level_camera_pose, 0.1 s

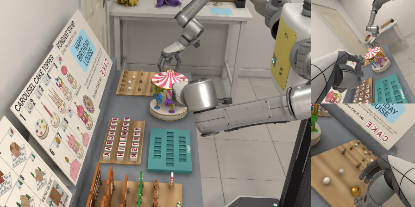R 93 814 1660, 0 100 0, -99 0 -15, 42, tips 14 22 134, 26 80 136, 7 80 136, -11 43 71. L 104 630 1012, -8 94 33, 22 34 -91, 0, tips 27 -85 102, 31 -119 131, 5 -44 70, -10 -41 63. Base. Camera 1768, 2 51 86, 100 -3 0
R523703665500600500401500485042t500500500i500500500m500500500r500500500 L526658503492594533522534409000t500500500i500500500m500500500r500500500 B500500500

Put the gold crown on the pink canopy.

R523708665500600500401500485042 Lm500500499
